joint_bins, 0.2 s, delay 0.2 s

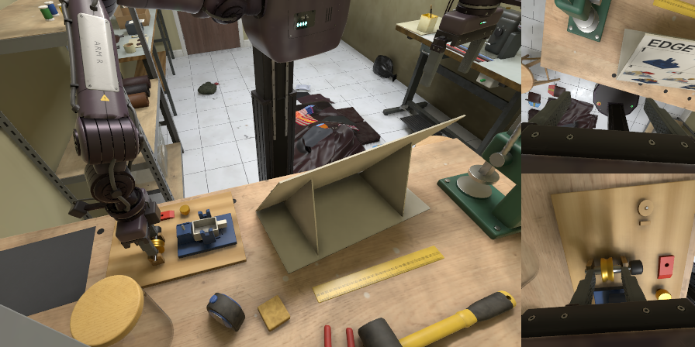R joints -42 112 0 82 -48 22 -158, 391 -588 943, -1 0 -100, -98 21 1, 38. L joints 134 29 -119 105 -76 35 160, 463 129 1184, 0 0 -100, 0 -100 0, 110. Torso joints 822. Base. Camera 799 -479 1466, -65 28 -71, 44 89 -6

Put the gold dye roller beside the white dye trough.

127 128 129 127 128 129 128 0 128 128 128 128 128 128 128 255 128 128 128 128
